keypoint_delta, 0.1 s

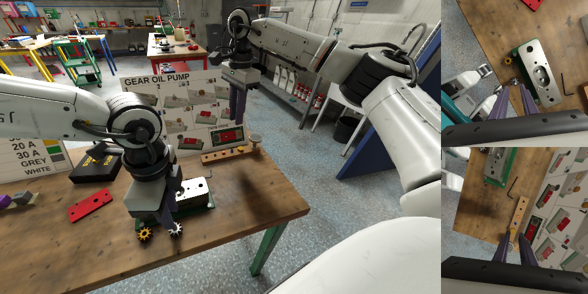R 53 287 488, 0 100 0, -49 0 87, 24. L -118 373 189, 0 100 0, -1 0 100, 30. Base. Camera 464, 0 65 76, 100 0 0

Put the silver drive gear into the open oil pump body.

R500500500 L499513500495500500505500500 B500500500
